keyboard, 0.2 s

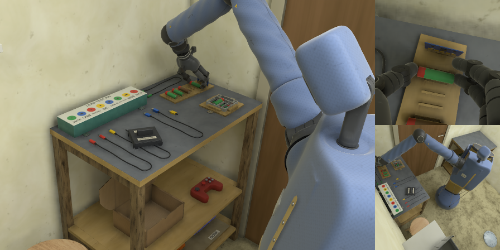R 95 824 1844, 36 85 39, 83 -10 -55, 58, tips 0 -44 176, 15 33 177, -15 38 178. Base. Camera 858, 3 50 87, 100 -6 0

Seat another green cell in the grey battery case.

> d1 r17 s2 e1 x20 thumb 0 4 -1 index 0 -3 0 middle 0 -3 0
